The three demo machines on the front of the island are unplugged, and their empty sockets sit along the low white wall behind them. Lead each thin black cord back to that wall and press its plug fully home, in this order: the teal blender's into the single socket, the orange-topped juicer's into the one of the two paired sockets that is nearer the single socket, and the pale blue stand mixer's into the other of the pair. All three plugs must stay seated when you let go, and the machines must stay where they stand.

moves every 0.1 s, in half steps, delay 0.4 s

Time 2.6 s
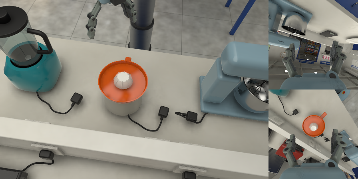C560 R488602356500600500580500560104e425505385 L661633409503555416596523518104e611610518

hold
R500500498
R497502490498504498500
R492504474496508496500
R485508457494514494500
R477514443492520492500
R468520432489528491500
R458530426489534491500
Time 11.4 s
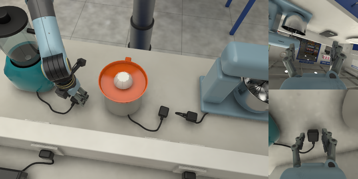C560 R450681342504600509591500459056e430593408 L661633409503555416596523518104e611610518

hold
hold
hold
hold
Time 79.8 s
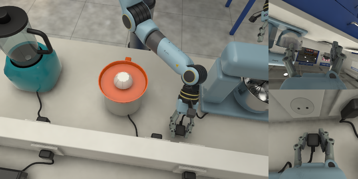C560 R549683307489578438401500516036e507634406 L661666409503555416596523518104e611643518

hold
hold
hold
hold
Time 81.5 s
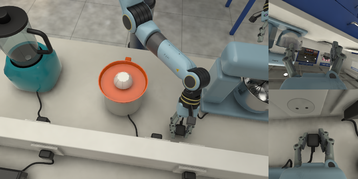C560 R549683307491586449401500516035e508631401 L661666409503555416596523518104e611643518

R502470492470502506500
R503470490466502506500
R505470490464502506500
R503468488462502506500
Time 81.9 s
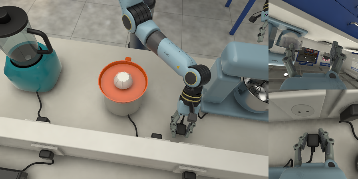C560 R549679306490582444401500517035e508632403 L661666409503555416596523518104e611643518

R503466488462502506500
R503466488464500506500
R505466490464500504500
R503466490464500504500
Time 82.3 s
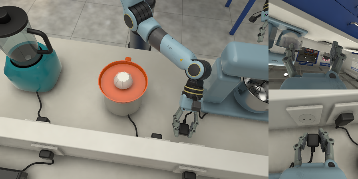C560 R549673304485566426402499519035e509636410 L661666409503555416596523518104e611643518

R503466490464498506500
R503462490464496506500
R503462490464496506500
R501462490464496504500
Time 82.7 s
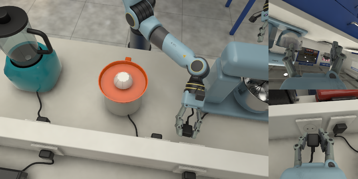C560 R550665301482543411402500520035e511637414 L661666409503555416596523518104e611643518

R501460490464496504500
R502462492466496506500
R502468494472496506500
R500476496480496503500
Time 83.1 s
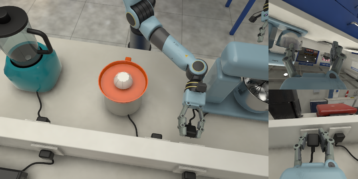C560 R551658299482517403402500518035e511637415 L661666409503555416596523518104e611643518

R500482498486496501500
R498488498492498500500
hold
hold
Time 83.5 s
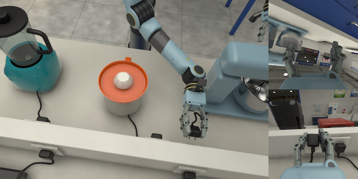C560 R552651297484492402401500516035e511637413 L661666409503555416596523518104e611643518

R500498500
hold
hold
hold
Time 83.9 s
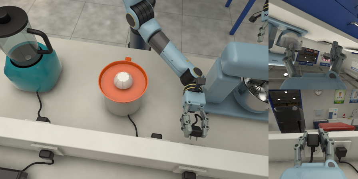C560 R552648297486486402401500514035e511636413 L661666409503555416596523518104e611643518

R498500494500500504510
R497502488500500506500
R497502484498500506496
R499506486500500506489
R500506492
R500508500500500502500
R500510504
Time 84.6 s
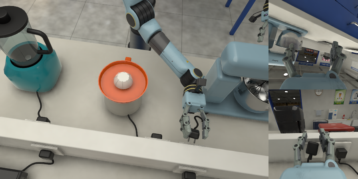C560 R551648295486485402401498515045e511635411 L661666409503555416596523518104e611643518

R500512506
R500510506502500500500
R500510506504500500500
R500508506504500500500
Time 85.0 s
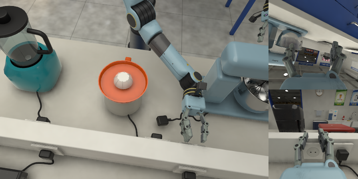C560 R551650293486484402401495515035e512634409 L661666409503555416596523518104e611643518

R498506506
R498502504502500500500
hold
hold
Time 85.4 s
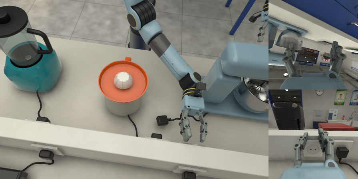C560 R552652294486486402401495515034e512634409 L661666409503555416596523518104e611643518

hold
hold
R500498506500500498521
R501496514502502496500
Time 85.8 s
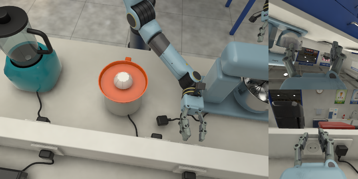C560 R551653295486487402401495514034e511635410 L661666409503555416596523518104e611643518

R499496522506506492500
R496498526509510487500
R491502523515512483500
R489506515519516477500
R487510513521518475500
R485510513521518475500
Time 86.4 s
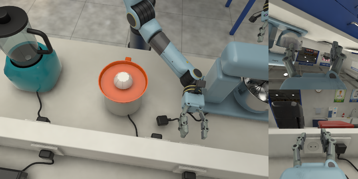C560 R552653298484490402401498516055e512636413 L661666409503555416596523518104e611643518

R483512515523516475500
R483512515523516475500
R483514515521518475500
R483514513521518477500
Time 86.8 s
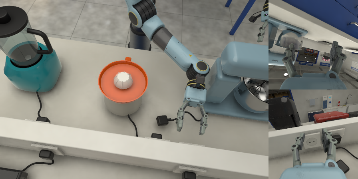C560 R550654302473506404404511527055e513637416 L661666409503555416596523518104e611643518

R483514513523518477500
R481512513523516475500
R483512515523516475500
R483514515523518477500
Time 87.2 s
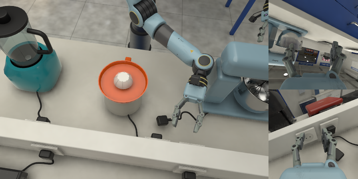C560 R546657305465526410412524541055e514636417 L661666409503555416596523518104e611643518

R483514513523518477500
R483514513525516477500
R483514515525516477500
R485512517523516477500
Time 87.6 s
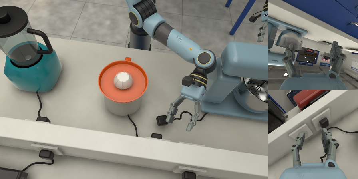C560 R543660308462548421423531556055e514636415 L661666409503555416596523518104e611643518

R485512517523516477500
R485512515525516477500
R487514513525516477500
R487512513525518477500
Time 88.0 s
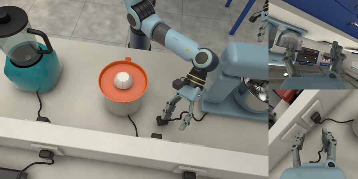C560 R539664311463567435437533570055e511635411 L661666409503555416596523518104e611643518

R487512515525516477500
R489512515525516475500
R489512513525516475500
R491510511523516477500
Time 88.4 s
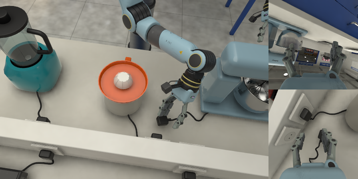C560 R536667315471583452452531582055e507634406 L661666409503555416596523518104e611643518

R493508510521514479500
R494508508519512483500
R496506506513508487500
R498504502508506492500
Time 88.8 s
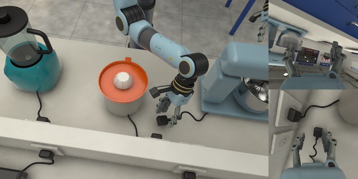C560 R534669318483594471467523592055e500633399 L661666409503555416596523518104e611643518

R498502502504502496500
hold
hold
hold
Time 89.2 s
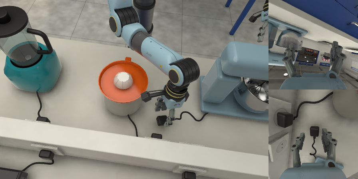C560 R533671319494599484478514597056e495631395 L661666409503555416596523518104e611643518

hold
R502506498506502504494
R504512500512506507500
R504520500515506509500
R500528500512504507500
R498532500506502504500
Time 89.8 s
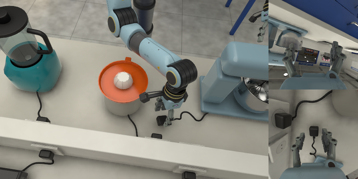C560 R533672320495599486479513597055e495631395 L661666409503555416596523518104e611643518

R496530500
R498522500500500500500
R498512500
R500504500
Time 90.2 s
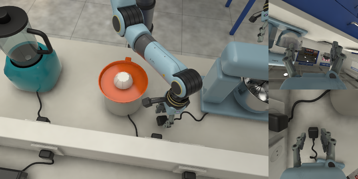C560 R534676319490599496483502598050e499626391 L661666409503555416596523518104e611643518

hold
hold
R500500500500500500470
hold
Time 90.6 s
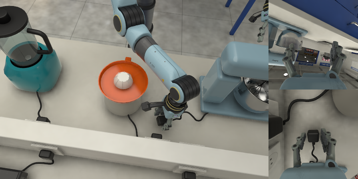C560 R533681319489599497483501599050e500625390 L661666409503555416596523518104e611643518

hold
hold
hold
hold
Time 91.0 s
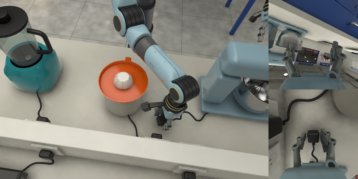C560 R533682319489599497483501599044e500625390 L661666409503555416596523518104e611643518

hold
hold
R500490502
R500482500498498502500
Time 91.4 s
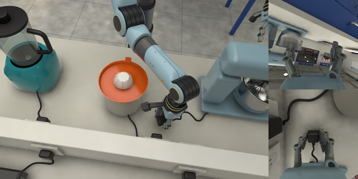C560 R533682319489599497483501599035e500625390 L661666409503555416596523518104e611643518

R500478498494494506500
R502478496489490511500
R502484494483488517500
R504488492479484519500
R508492492477482521500
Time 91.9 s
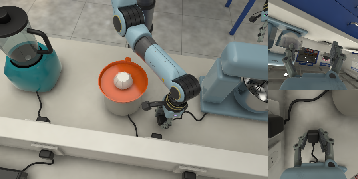C560 R533680319489599496482502598035e500625391 L661666409503555416596523518104e611643518

R507494490477482521500
R509494487477480521500
R509494489477480521500
R511496489475480521500
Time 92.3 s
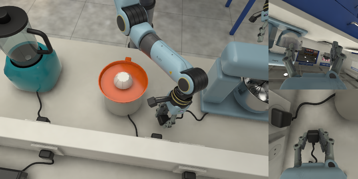C560 R534677318479596484473510596035e503627394 L661666409503555416596523518104e611643518

R511496489475480521500
R511496489477480521500
R513496489477480521500
R513496489477482521500
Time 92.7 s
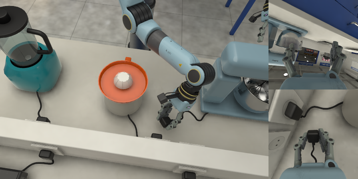C560 R536675315467588465457519588035e508630400 L661666409503555416596523518104e611643518

R516496491477480521500
R515494489477480521500
R515494489477480521500
R516494491477480521500
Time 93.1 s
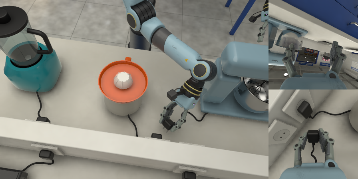C560 R538675312460574446441525577035e512632407 L661666409503555416596523518104e611643518

R517496491477478521500
R517494491477478519500
R517494491479480519500
R518494493479480521500
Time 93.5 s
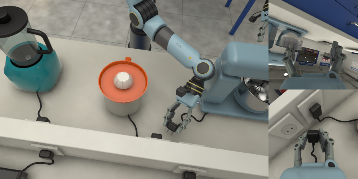C560 R541673310458557429427525564035e514634411 L661666409503555416596523518104e611643518

R520494493479478521500
R520494493479478521500
R520492493479478521500
R520492493479478521500
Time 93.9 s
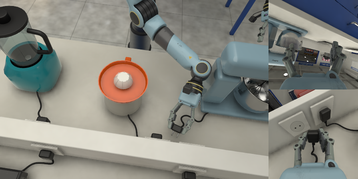C560 R545672307462538416415521548035e515635415 L661666409503555416596523518104e611643518

R518492493481480519500
R516494495485482517500
R512496497489486513500
R506496498490490509500
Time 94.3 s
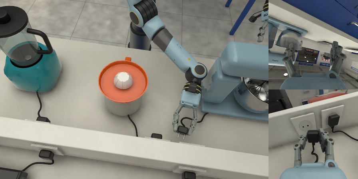C560 R549671306472519406406512531035e514636416 L661666409503555416596523518104e611643518

R504498498494494506500
hold
hold
hold
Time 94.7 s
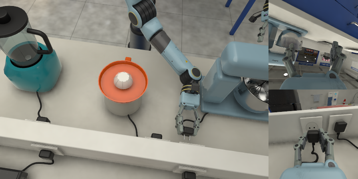C560 R552670304483505402402502517035e513637416 L661666409503555416596523518104e611643518

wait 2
R498496496
R497494490
R497494486498498500500
R497496484
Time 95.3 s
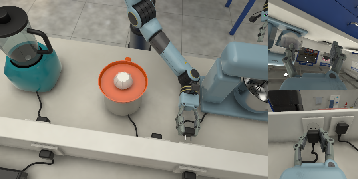C560 R553669304485502401401499515035e513637415 L661666409503555416596523518104e611643518

R499496488
R500498492
hold
hold
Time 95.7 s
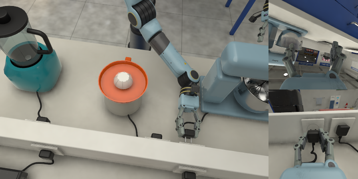C560 R552669302486501401401499514035e513636414 L661666409503555416596523518104e611643518

hold
R500498498
R500498494
R497498488
R495498486
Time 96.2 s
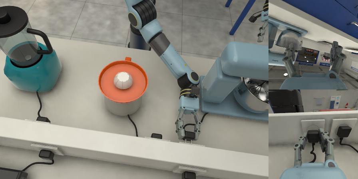C560 R552669300486501401401500514035e513635412 L661666409503555416596523518104e611643518

R497498486
R497498488
hold
hold
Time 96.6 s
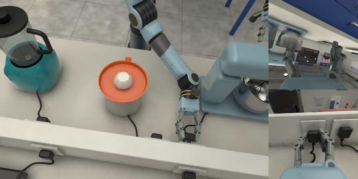C560 R552668298486501401401500514035e513634410 L661666409503555416596523518104e611643518

hold
R497498488 L500500500
R497498480
R496498474
R496498472
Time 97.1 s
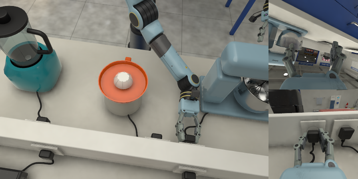C560 R552669297486502401401500514035e514632408 L661666409503555416596523518104e611643518

R496498470
R496498468
R496498470
hold
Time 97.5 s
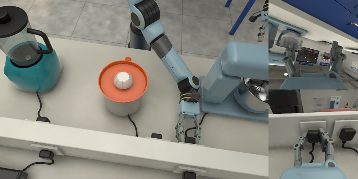C560 R552669295486501401401500514035e515630405 L661666409503555416596523518104e611643518

R497498484 L500502494
R498498492
R500498500
R500498506
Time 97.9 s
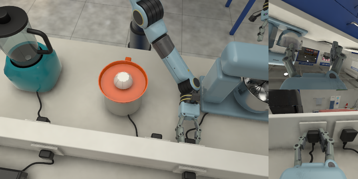C560 R551669294485501401401500515035e517625401 L661665410503555416596523518104e611643518

R500498506 L500498500
hold
R500498508
hold
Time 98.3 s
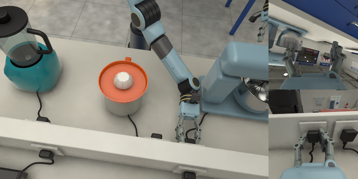C560 R551669294485501401401500515035e515629404 L661666409503555416596523518104e611643518

hold
R500498508500500500520
hold
hold
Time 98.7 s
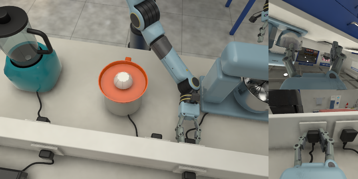C560 R551669294486502401401500514035e515630405 L661666409503555417596523518104e611643518

hold
hold
R500500506 L500500500
R501498516
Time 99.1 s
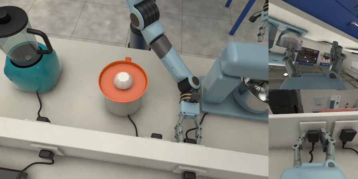C560 R552668295486502401401500514051e514630406 L661666409503555416596523518104e611643518

R504498530
R506494540
R507486552
R505474558
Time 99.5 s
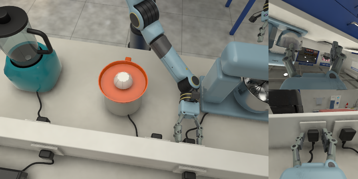C560 R552669296486502401401500514056e514631407 L661666409503555416596523518104e611643518

R506462560
R502468542
R499484518
hold
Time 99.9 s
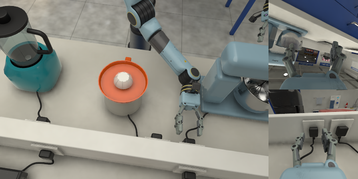C560 R553667305486502401401500514055e512637416 L661666409503555416596523518104e611643518

hold
hold
R500498500 L500498500
R500488500e502488498 L500488500e500490498
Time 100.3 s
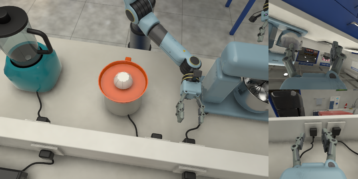C560 R554662312486502401401500514055e510642427 L661666409503555416596523518104e611643518

R500472500e502472498 L500472500e500472500
R500456500e500460500 L498456500e500460500
R498450502e500458502 L498450500e500458500
R498450502e500458502 L498450500e502458500
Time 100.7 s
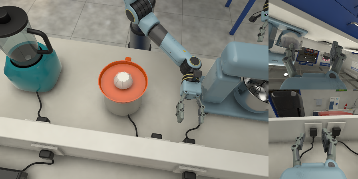C560 R554661312486502401401499514055e510642427 L661666409503555416596523518104e611643518

R500456500e500458500 L500456500e500458500
R500468500e502456496 L500468502e498460500
Re502472496 Le496474500
L498498500
